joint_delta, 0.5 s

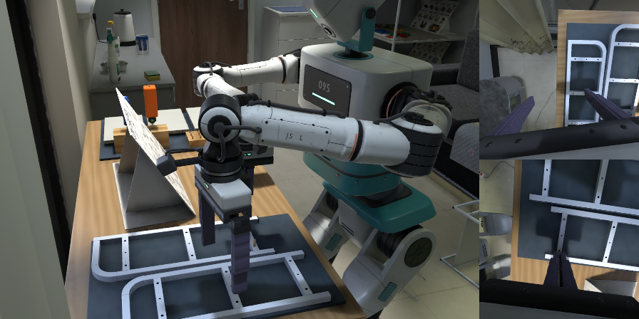R joints 87 9 -87 98 -92 93 10, 382 32 84, 0 0 -100, 98 -18 0, 4. L joints 102 42 -91 65 95 -100 24, 566 335 187, 0 0 -100, 0 -100 0, 128. Torso joints 276. Base. Camera 797 914 675, -37 -82 -43, -91 41 0

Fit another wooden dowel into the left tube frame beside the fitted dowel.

R479501480497476480497496 B500500500
